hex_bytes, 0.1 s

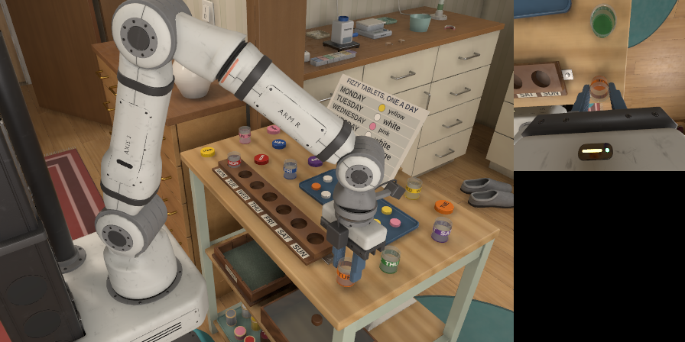R 153 579 564, 0 100 0, 55 0 -84, 34. Base. Camera 627, -1 54 84, 100 2 0

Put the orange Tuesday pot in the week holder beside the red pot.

810709793800800800BE2800800800
